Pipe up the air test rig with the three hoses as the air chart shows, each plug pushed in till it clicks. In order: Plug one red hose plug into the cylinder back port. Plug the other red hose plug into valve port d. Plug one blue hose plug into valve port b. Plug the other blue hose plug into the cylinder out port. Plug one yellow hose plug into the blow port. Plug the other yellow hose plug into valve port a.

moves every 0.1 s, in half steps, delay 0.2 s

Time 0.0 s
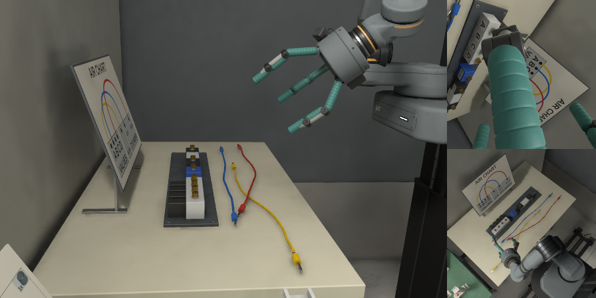C516 R530536463424563517474494404128e590442487

hold
R500504500
R500512500e500512500
R500522500e500524503
R500532500e500534503
R500542500e500538494
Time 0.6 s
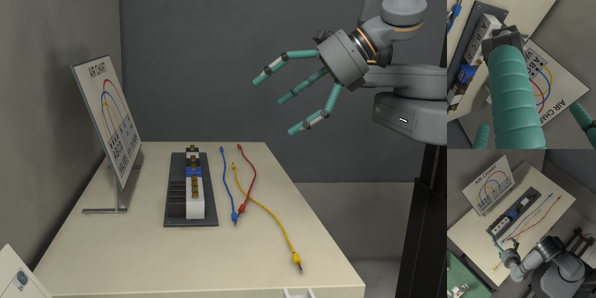C516 R530538463424563517474495404128e590443486

R500550500e500544492
R499552499e500546494
R500544500e500544500
R501542501e500542503
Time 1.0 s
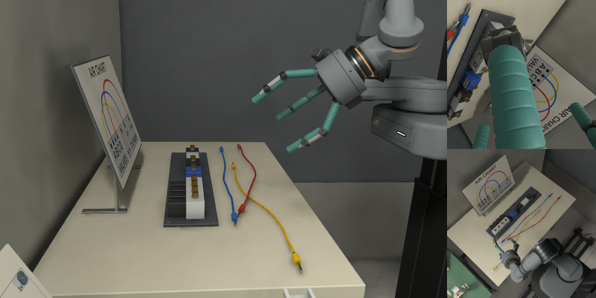C516 R530549463424563517474495404128e589455485

R500536500e500538503
R500536500e500536500
R501538499e500538503
R500536500e500536500
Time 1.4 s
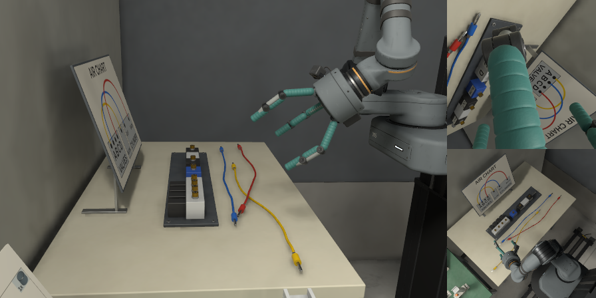C516 R530558463424563517474494404128e589463485

R500534503e500534500
R500538500e500538500
R499536499e501538501
R500538500e500540503
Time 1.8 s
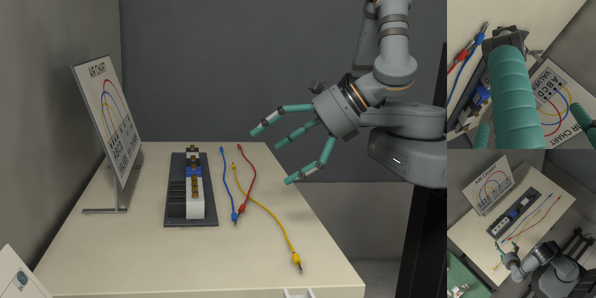C516 R530565463424563517474495404128e589469485

R500540500e500540500
R500538500e500538500
R501538499e500538500
R500534500e500534500
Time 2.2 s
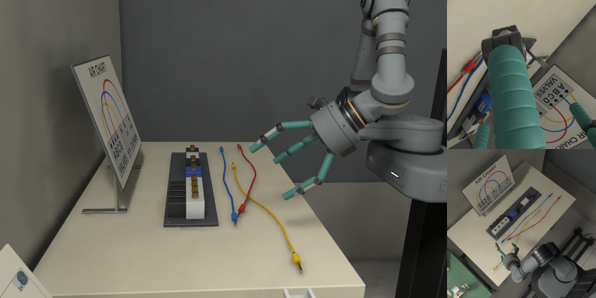C516 R530575463424563517474495404128e589480485

R499534501e500534500
R500532500e501536507
R501522499e502530511
hold
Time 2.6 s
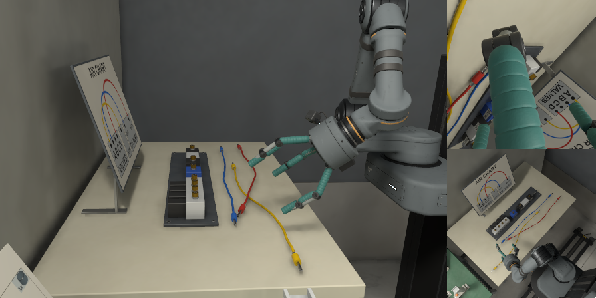C516 R530582463424563517474495404128e590488486

hold
hold
hold
hold
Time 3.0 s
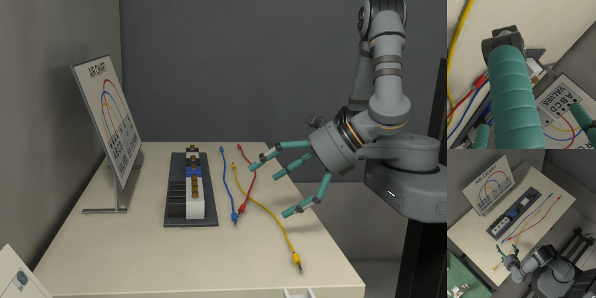C516 R530583463424563517474494404128e590490487

R497494535499508501460
R494484573497518503460e497496552
R493480599494526503460e496494569
R493480613493532504460e503494574
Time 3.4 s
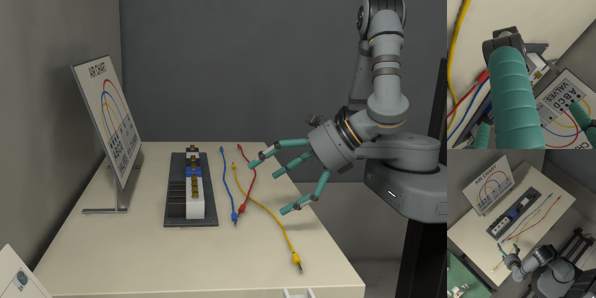C516 R529582470425562521468493406120e590489492

R493482616493534504460e503494577
R494482617493534504460e504492572
R494484620493534504460e506496565
R494490617494534505460e508498561
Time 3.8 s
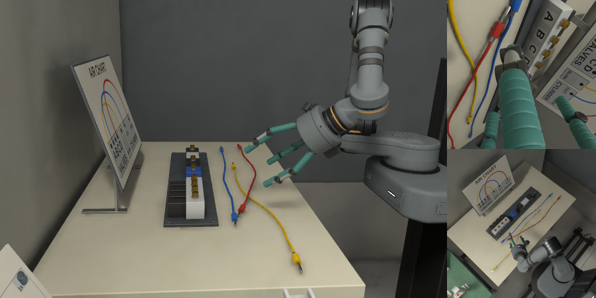C516 R528578493429562534448487415089e590488505

R494492617494534505460e509500557
R494494617493534504463e511500556
R494496617493534504500
R494500617494534505500
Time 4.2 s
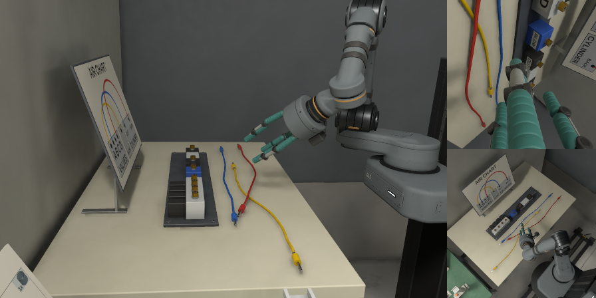C516 R527575523439562549427480435049e593487523

R494502617494534505500
R496504616493534504500
R496506619493534504500
R493510616494534505500
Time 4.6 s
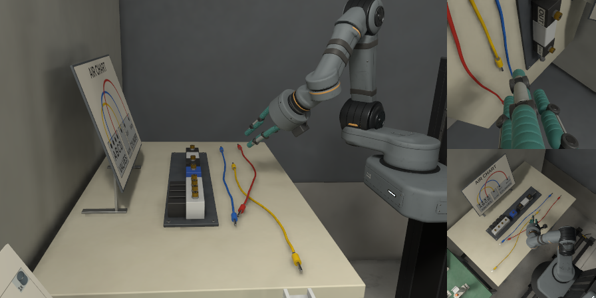C516 R526576549452564560413474458030e593487532

R494514614494534505500
R494516614494532505500
R494520614494532505500
R493526613494532505500
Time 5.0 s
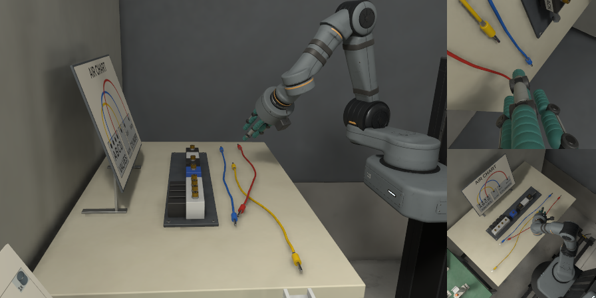C516 R525578572465566567407471480030e591488538

R492530609494532505500
R492534609493532507500
R493538599494530505500
R494542588496526504500e457538545
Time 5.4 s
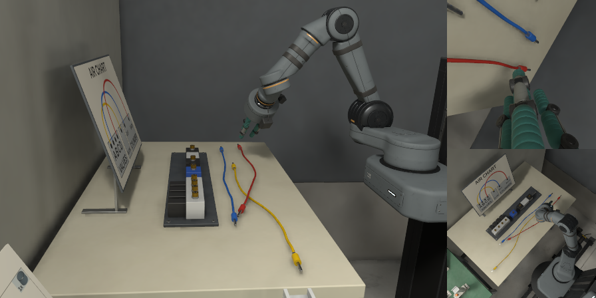C516 R523585600482569570406466509030e580493549

R492540565498516504500
R494534544498508504500
R495520521
R497506506500500500500
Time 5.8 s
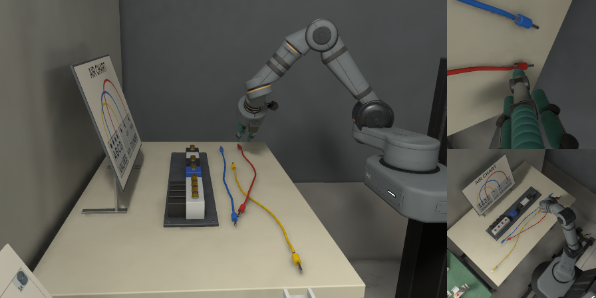C516 R523594616491571570410465524030e572501557

hold
R497500497
R496502501
R495514518
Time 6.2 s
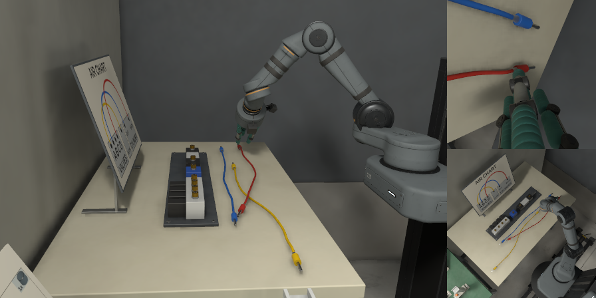C516 R522595617492571570410465525030e571501558

R493526537501498501500
R493532545
R491532544
R493528534
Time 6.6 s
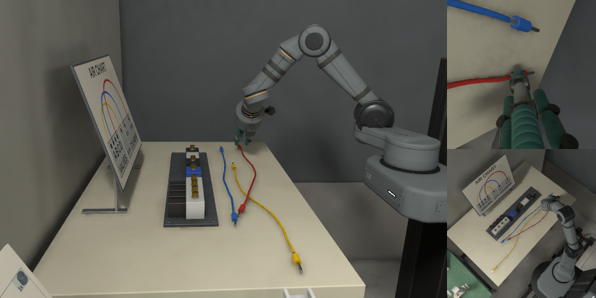C516 R521599624491570570410464524030e568505562

R495522524
R498514515
R498508507
R498506507
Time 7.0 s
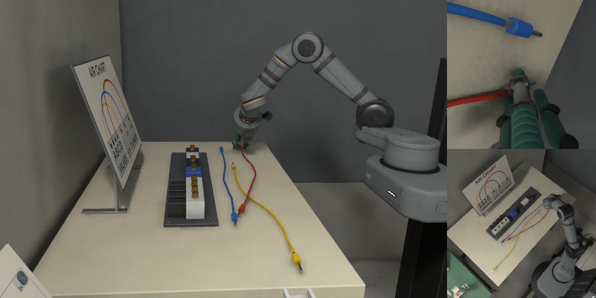C516 R520604629490570570410464524030e566509566

hold
R500506506501500499490
R500506506503500500490
R500506506501500501471
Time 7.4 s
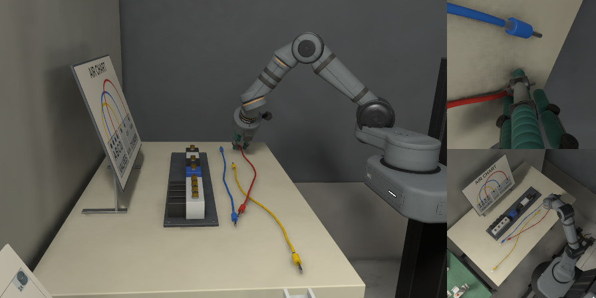C516 R520604629490570570410464523029e566509566

R503504506500500500500
hold
R500502500
hold
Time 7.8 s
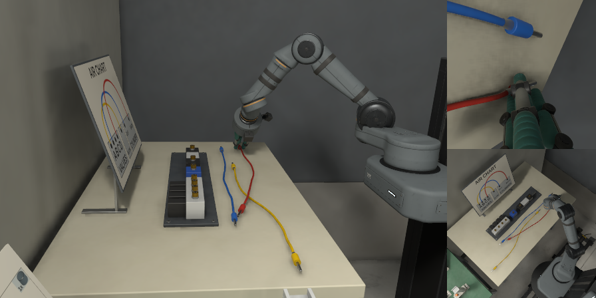C516 R520605630490570571410464523018e566510566

hold
hold
hold
R496476496491504503500
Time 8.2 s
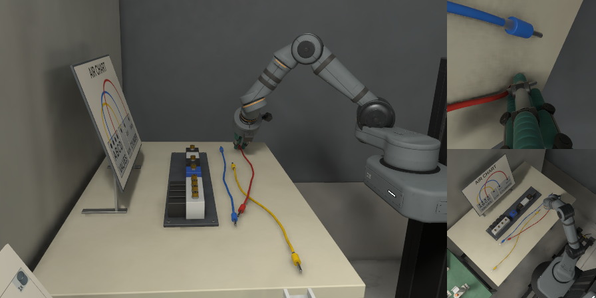C516 R520605630490570571410464523017e566510566

R492450491481510506500
R484436482473516509500
R476436471467518512500
R467440462464518514500
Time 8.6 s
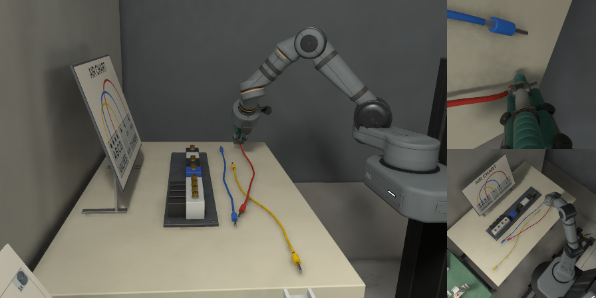C516 R518596628492578562413464534017e569503566

R466446458463518516500
R466454455463520516500
R465460453463520516500
R464466452464518514500
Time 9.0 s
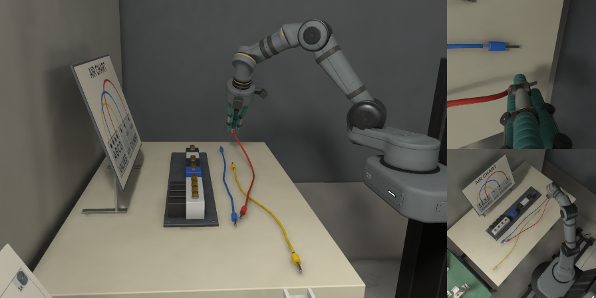C516 R511584619490591540424467556017e570500565

R464470452463518513500
R465474453461520514500
R465478453463520516500
R466480455463518516500
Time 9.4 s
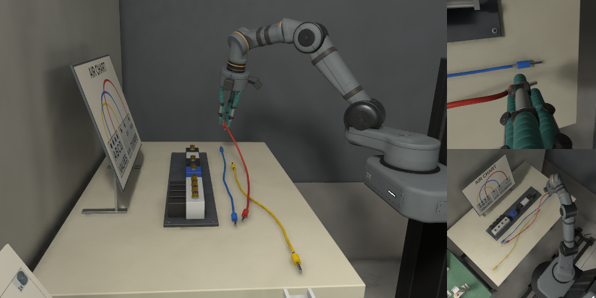C516 R504577610485597518435476572017e568502567

R466482455461518514500
R465486456461520514500
R466488458463520516500
R466490458463520516500
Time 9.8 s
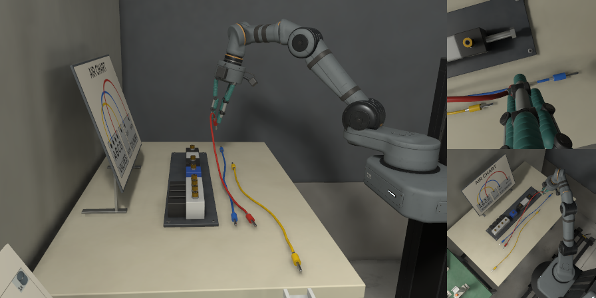C516 R497573599475596493448493585017e565506572

R466492461463520516500
R465496462463520516500
R463500463464518514500
R464508468466518513500
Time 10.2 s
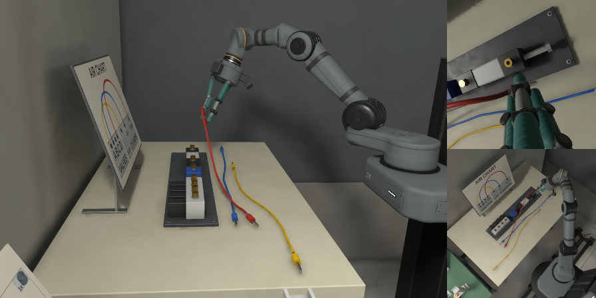C516 R488571589459586469463515592017e566508577

R467516473468518513500
R475528482476514509500
R485532492484508506500
R493522498493504504500
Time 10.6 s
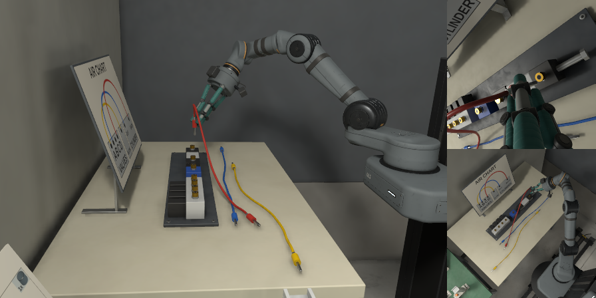C516 R481573583449574457471532590017e566510579

hold
hold
hold
hold
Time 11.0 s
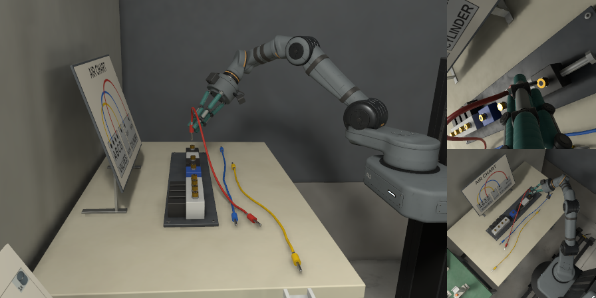C516 R480577583446571455473536589017e565512581

R500502500
hold
R499502499
hold
hold
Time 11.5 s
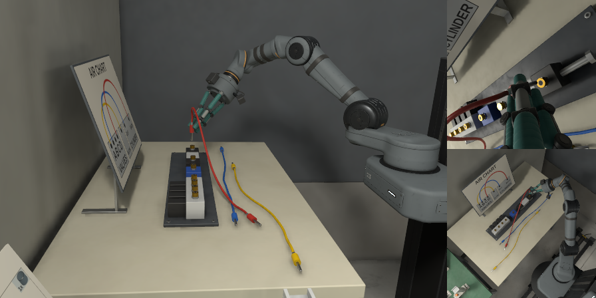C516 R479577583446571455473536589017e565512581

hold
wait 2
R504508499497502500500e510504507
R509518497496502501500e511504509
R506516500
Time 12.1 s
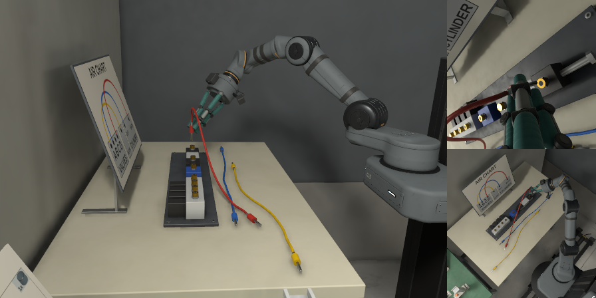C516 R479578582446571455473536589017e565512581

R500510500
R500512500
R500514500
R500516500
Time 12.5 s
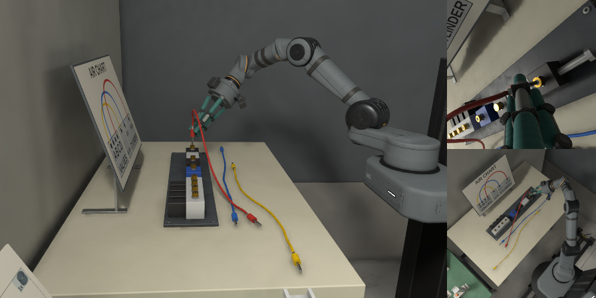C516 R480581582445570454473538589017e566513582

R500518500
R500518500
R500522500
R500528500
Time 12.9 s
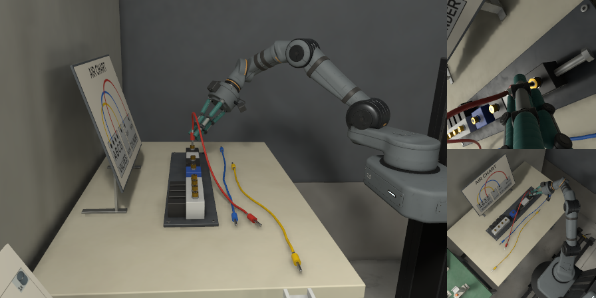C516 R480584582445569454473538589017e566514582

R500528500
R500532500
R500538500
hold
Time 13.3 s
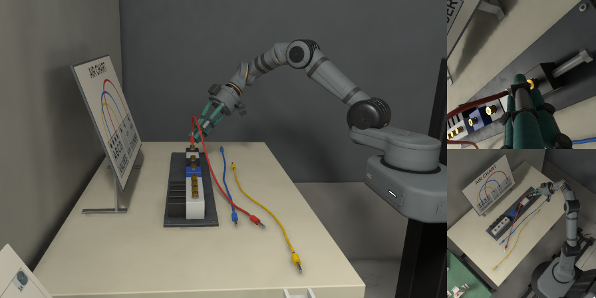C516 R480586582443568453473538588017e566515583

R500522500
R501518501502500496500
hold
hold
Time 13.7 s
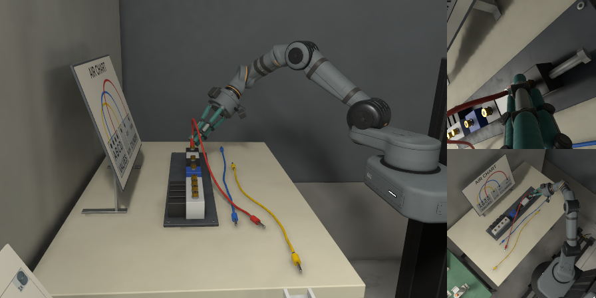C516 R480589582444568453473538588017e565516584

R501506501
R501496501
hold
R503494500
hold
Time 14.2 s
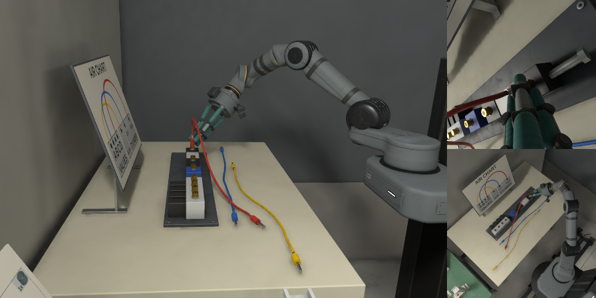C516 R480589582445569454473538589017e565515583

hold
R503496500500500500512
hold
hold
